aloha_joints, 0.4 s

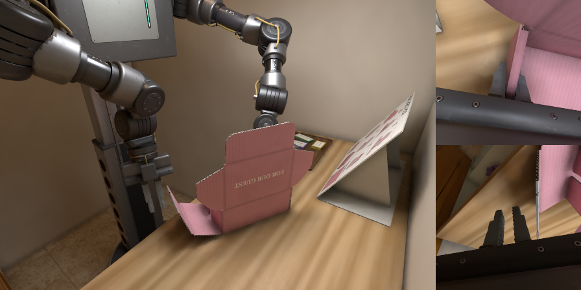R joints 79 14 -124 109 -65 -38 28, 443 -157 96, 30 -8 -95, 36 93 3, 15. L joints 71 21 -122 77 -26 -24 -60, 595 162 30, 41 -16 -90, -36 -93 0, 9. Torso joints 932. Base. Camera 887 -366 488, -65 62 -45, 70 71 -3
[1.235, 0.370, -2.124, 1.344, -0.450, -0.412, -1.054, 0.08, 1.382, 0.241, -2.160, 1.906, -1.137, -0.669, 0.481, 0.14, 0.932, 0.000, 0.000, 0.000]

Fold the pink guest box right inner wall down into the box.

[1.219, 0.376, -2.134, 1.338, -0.400, -0.424, -1.082, 0.06, 1.384, 0.236, -2.158, 1.907, -1.143, -0.665, 0.488, 0.14, 0.932, 0.000, 0.000, 0.000]
